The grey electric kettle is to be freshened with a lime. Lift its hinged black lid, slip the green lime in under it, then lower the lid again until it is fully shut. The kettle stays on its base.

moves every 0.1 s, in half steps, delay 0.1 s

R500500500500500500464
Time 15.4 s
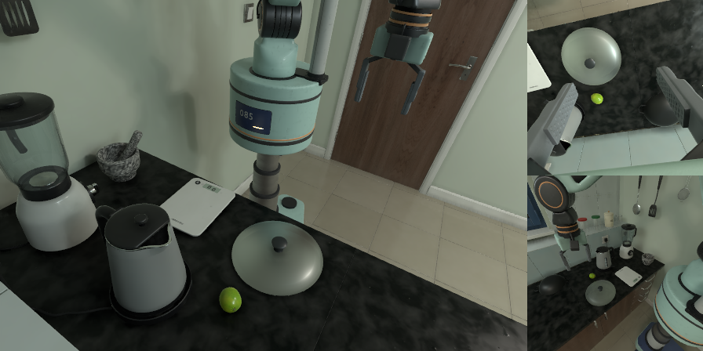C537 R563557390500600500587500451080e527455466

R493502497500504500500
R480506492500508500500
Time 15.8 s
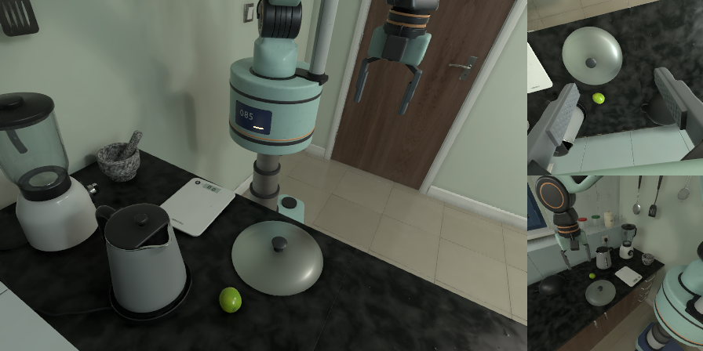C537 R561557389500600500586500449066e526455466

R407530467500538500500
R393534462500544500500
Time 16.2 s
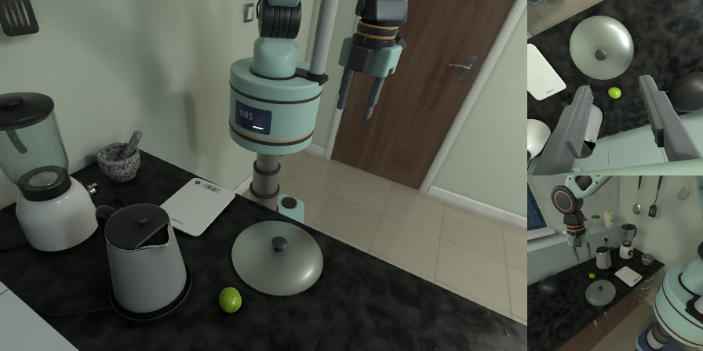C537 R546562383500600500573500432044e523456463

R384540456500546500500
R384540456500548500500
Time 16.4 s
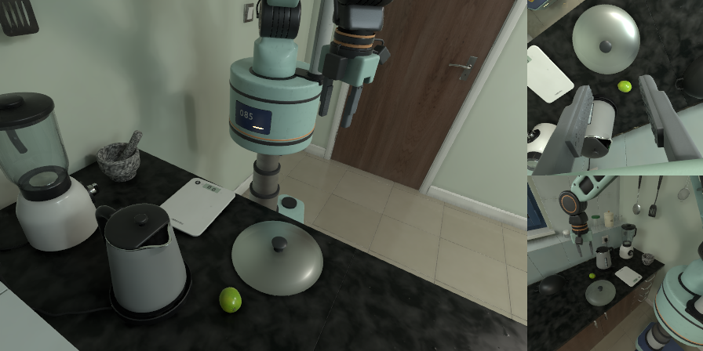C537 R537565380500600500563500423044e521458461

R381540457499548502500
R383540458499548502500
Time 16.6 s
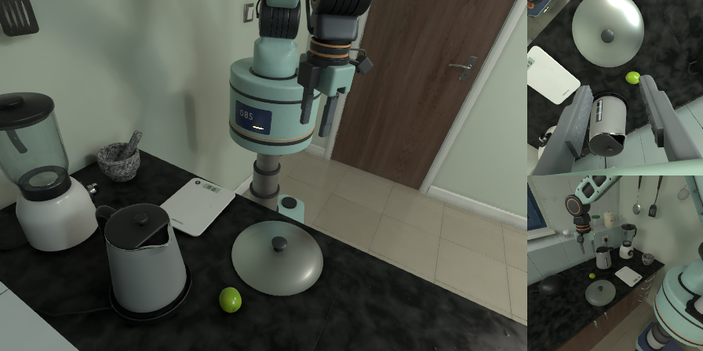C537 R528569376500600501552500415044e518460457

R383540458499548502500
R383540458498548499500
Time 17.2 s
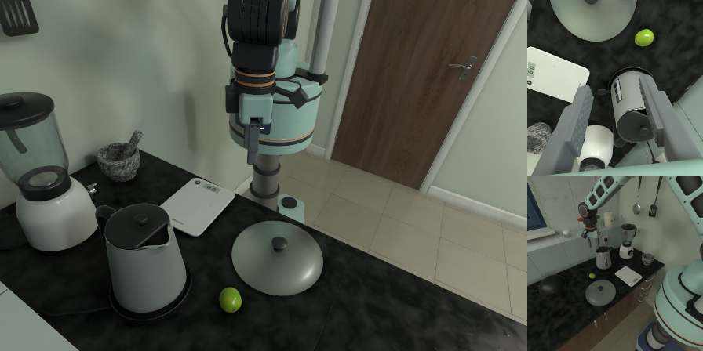C537 R499579365500600500514500401044e509469447

R380544456499548502500
R380546456499548502500
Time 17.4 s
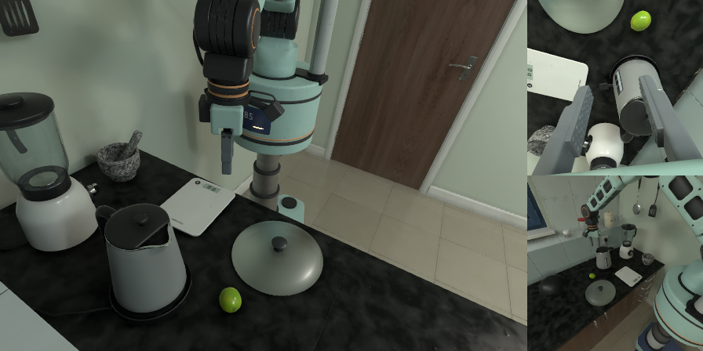C537 R489583362500600500500500400044e506474443

R380546456500548500500
R380548454500546500500
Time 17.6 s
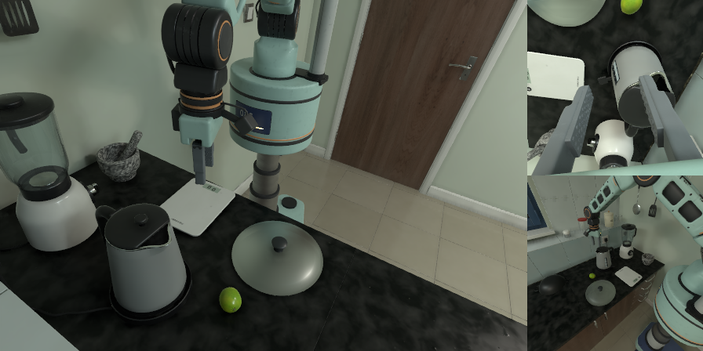C537 R481585359500600500490500400044e502479439

R384550456498544499500
R389550460497542501500
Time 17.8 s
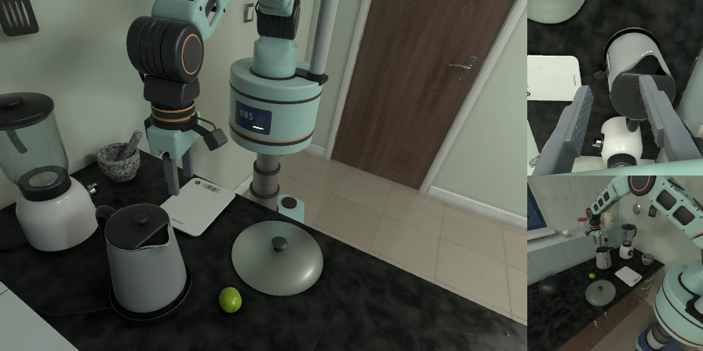C537 R469590354500600501474501404044e498486435

R407544467499534502500
R431536474499526502500
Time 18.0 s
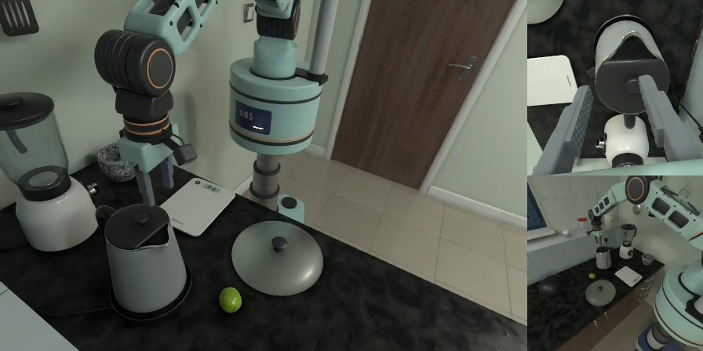C537 R460594351500600500462500407044e493494431

R457524483500516500500
R477514493
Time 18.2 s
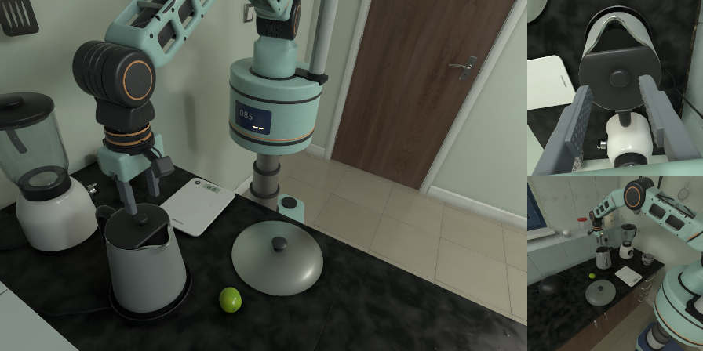C537 R454597349500600500456500410044e490500429

hold
hold
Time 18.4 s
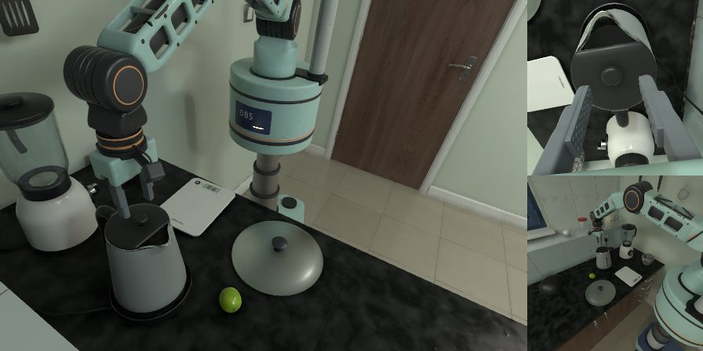C537 R452598348500600500454500411044e488503428

hold
hold
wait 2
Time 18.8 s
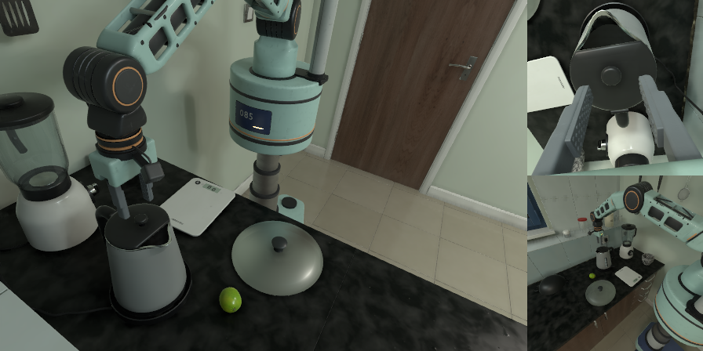C537 R452599348500600500454500411044e488503428

R502498501
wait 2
R500510504500502500500
R499524508
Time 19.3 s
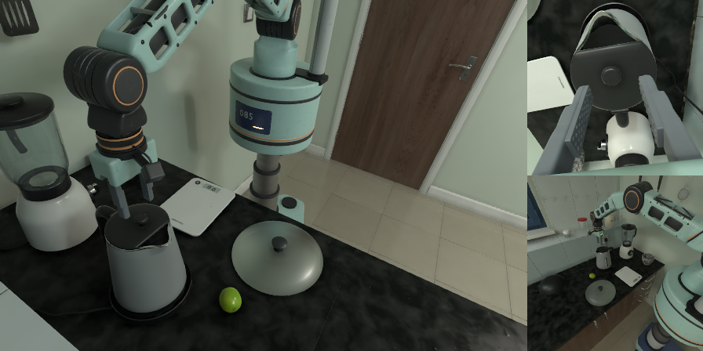C537 R453599348500600500454500411044e488503428

R497544512500504500500
R497556512
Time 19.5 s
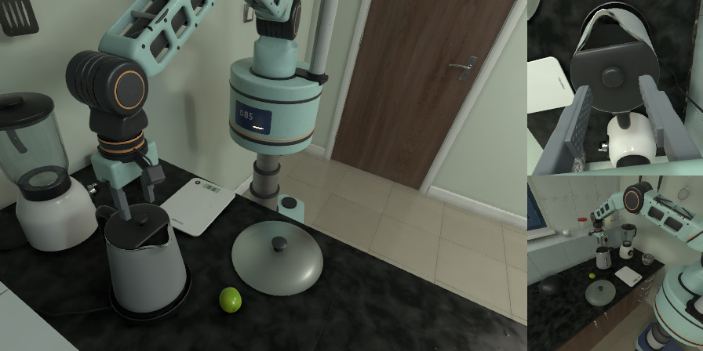C537 R453601349500600500453500412044e488503428

R499554508500504500500
R499544504
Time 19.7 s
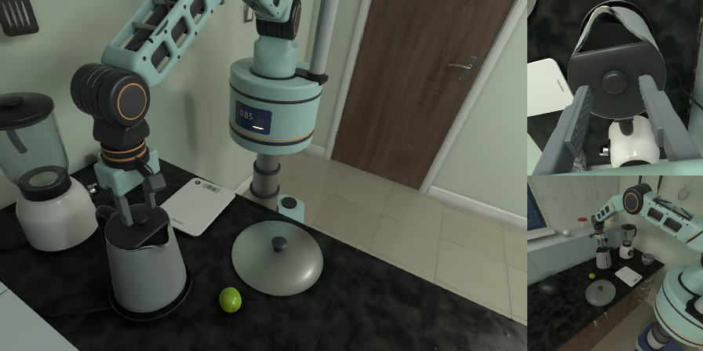C537 R452606350500600500452500412044e488505427

R499528502
R500514500
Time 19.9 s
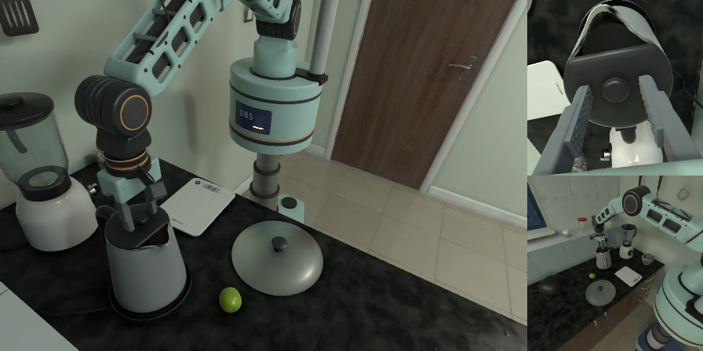C537 R452609350500600501452501412044e487507427

hold
hold
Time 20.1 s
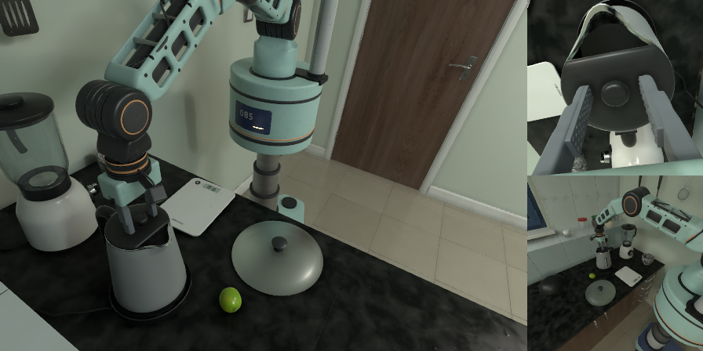C537 R452611350500600500451500413044e487508426

R500500500500500500474
R499500502
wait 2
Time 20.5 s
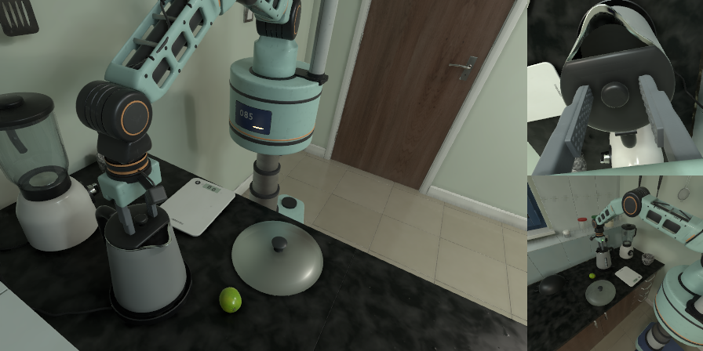C537 R452611350500600500451500413044e487508426

hold
hold
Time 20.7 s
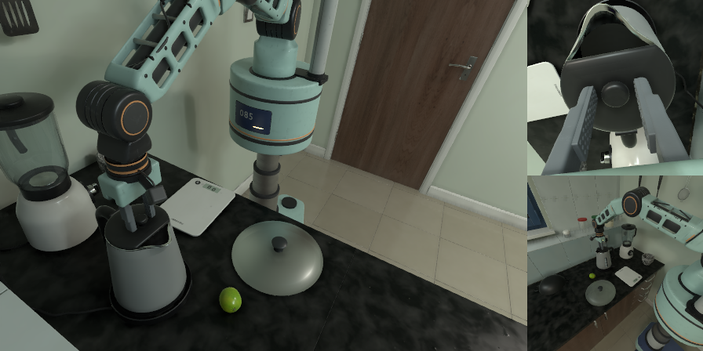C537 R452611350500600500451500413024e487508426

hold
hold
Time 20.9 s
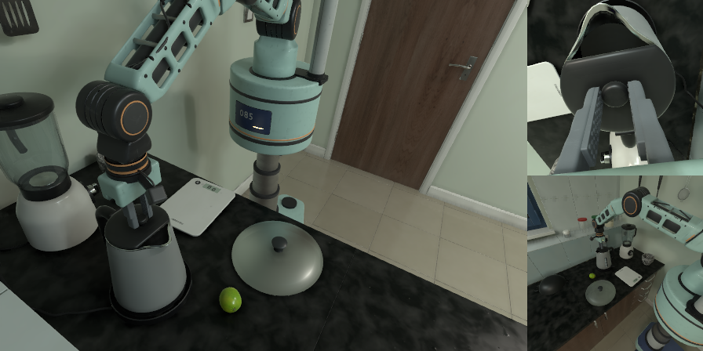C537 R452611350500600500451501413023e487508426

R502500501500500500493
R502500501500500500504
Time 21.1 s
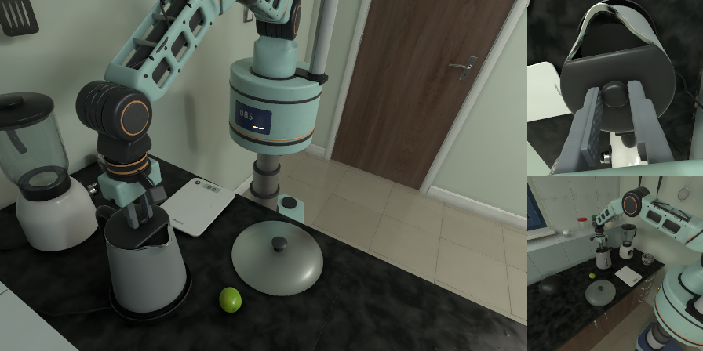C537 R452611350500600501451501413023e487508426

hold
hold
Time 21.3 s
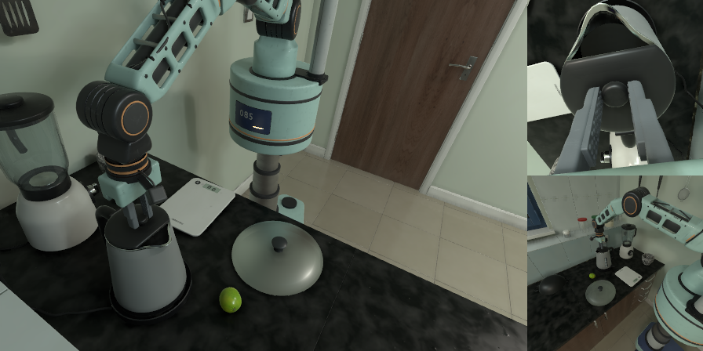C537 R452611350500600501451501413023e487508426

R502498501498500499500
R499490502497500497500
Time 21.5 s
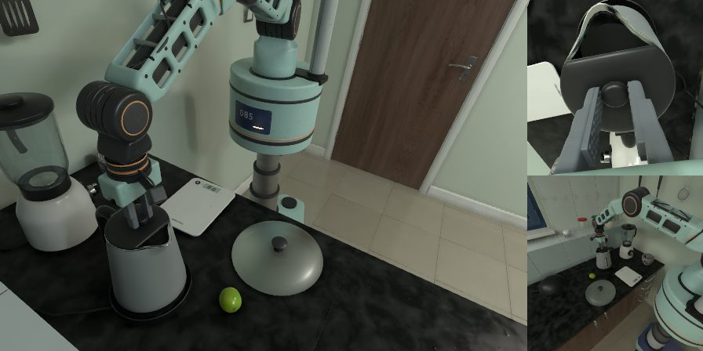C537 R452611350500600501451500413023e487508426

R497480503496500494500
R489466506494500489500
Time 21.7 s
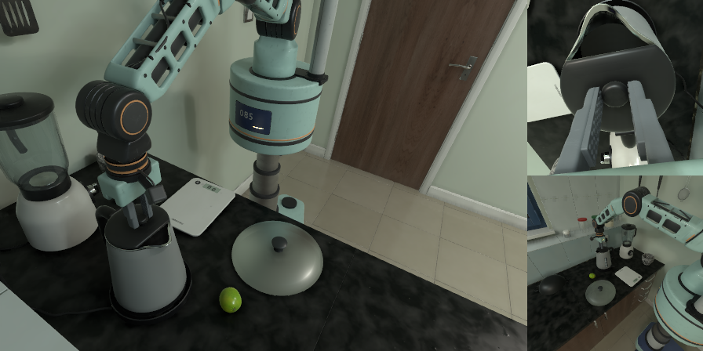C537 R452611350501600500451500413023e487508426

R480454512491500486500
R472450517490500483500
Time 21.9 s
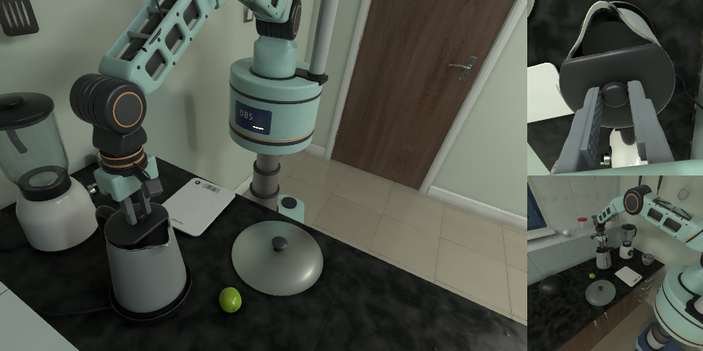C537 R451608350504600498452500412023e485506428

R463450522488500480500
R455456525489500478500
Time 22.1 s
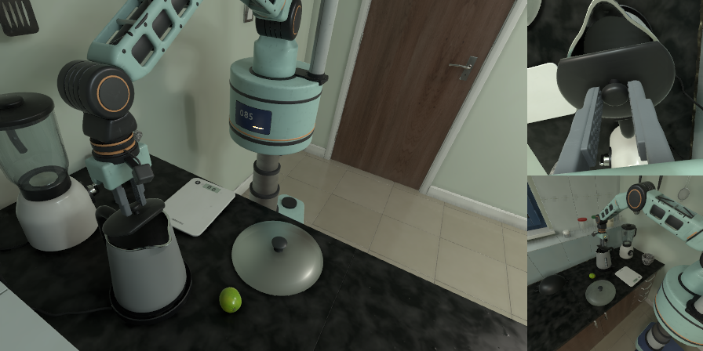C537 R449604352509599495452500412023e482503430

R450462528487500478500
R445474530487500478500
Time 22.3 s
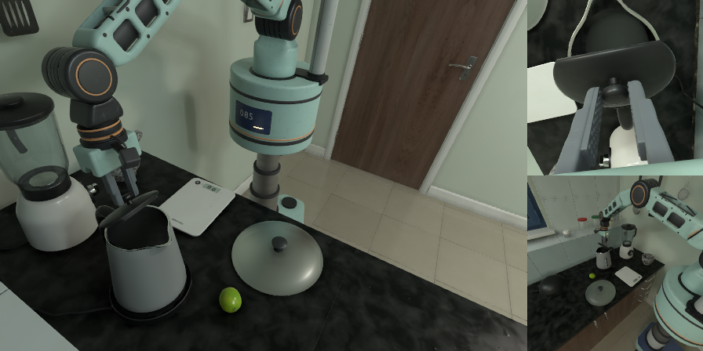C537 R446600354516598491452500412023e478500433

R444482532487500478500
R450492528490502481500
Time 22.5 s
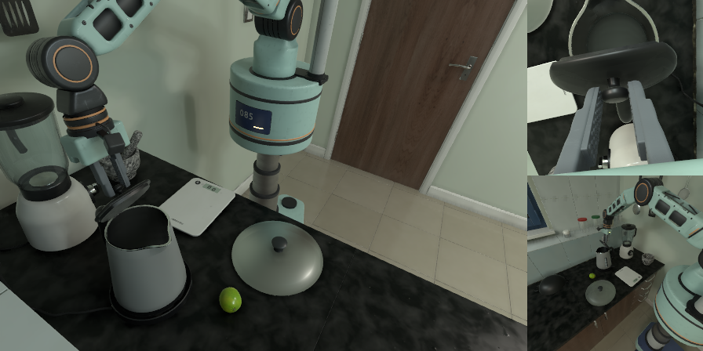C537 R442597356522597488452500412023e472499436

R459498522493502486500
R475502514
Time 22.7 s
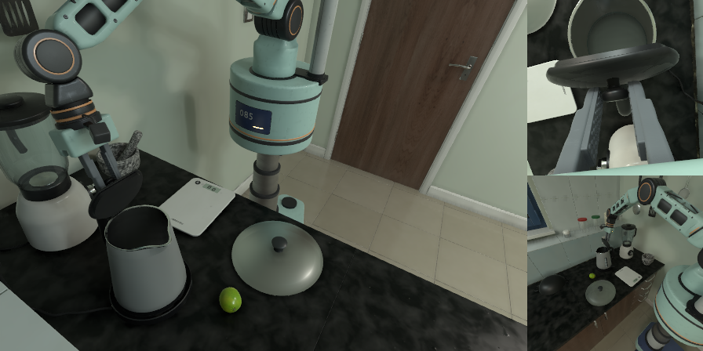C537 R437597358527595485452500413023e467499439

R488504508497500497521
hold
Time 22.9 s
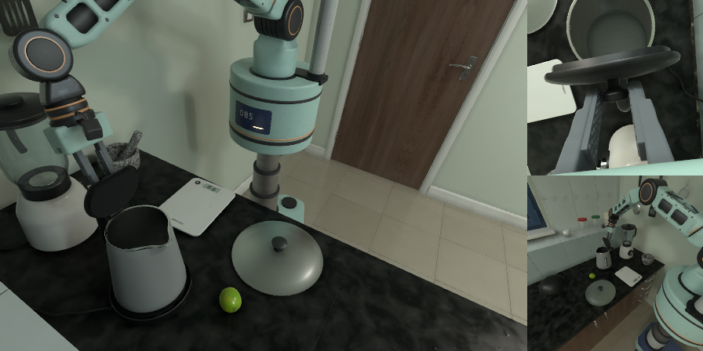C537 R435597359529594484451500413023e464499441

R499502502500500500500
R500502500
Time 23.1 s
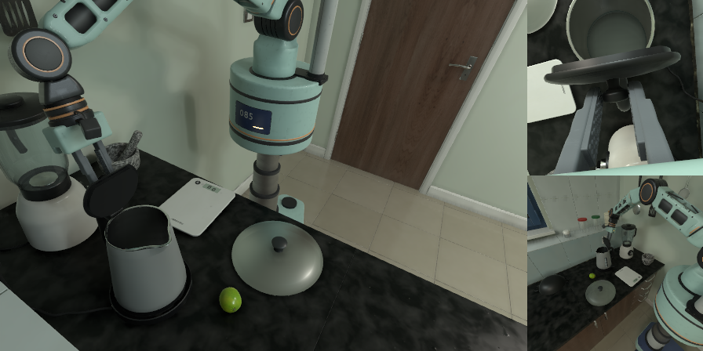C537 R435597360530594483451500413023e463499441

hold
hold
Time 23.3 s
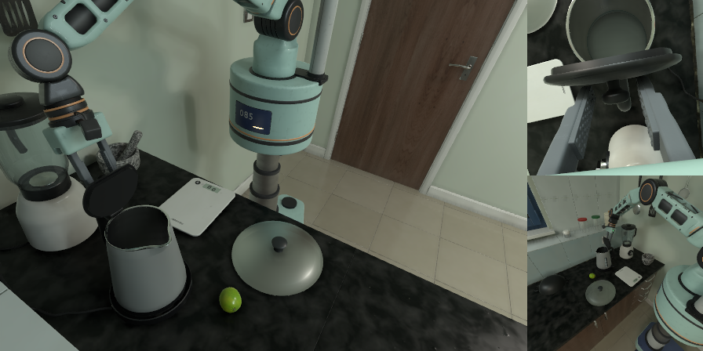C537 R435597359530594483451500413044e463500441

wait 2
R497484503
R491464507
